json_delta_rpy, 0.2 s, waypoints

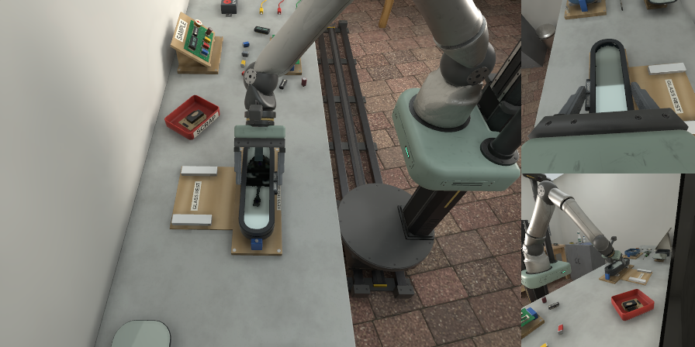R 542 274 74, 0 75 -67, 100 0 0, 82. Camera 533 724 709, 1 -59 -81, -100 -2 0

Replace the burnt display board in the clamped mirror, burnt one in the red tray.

{"arm": {"position": {"x": -0.2, "y": -0.1, "z": -3.4}, "rotation": {"roll": 0.0, "pitch": -0.2, "yaw": 0.1}, "grip": 0.65}}
